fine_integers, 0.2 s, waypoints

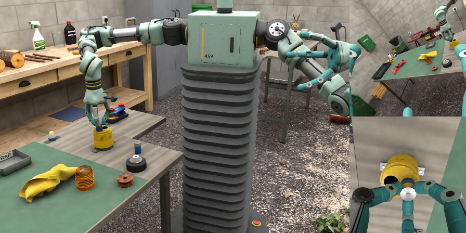R 372 -432 116, -1 2 -100, 81 -58 -2, 20, tips 0 -17 147, 16 9 146, -15 9 146. L 459 302 440, 28 -96 -7, -96 -28 -6, 142, tips 0 82 147, 71 -41 147, -71 -41 147. Base. Camera 1475 283 661, -87 -31 -38, -32 95 -2
37206,-43187,11624,-27746,-14278,-50,1993,0,-1732,14673,1609,938,14650,-1539,924,14629,45939,30186,44045,14525,-11557,14151,14210,0,8202,14656,7110,-4104,14652,-7110,-4104,14653,0,0,0

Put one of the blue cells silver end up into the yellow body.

37091,-43206,10195,-27751,-14278,-51,519,0,-395,14046,-5,-46,13750,-10,38,13751,45918,30189,44057,14514,-11560,14162,14210,0,8202,14656,7111,-4104,14652,-7111,-4105,14652,-12,-3,0
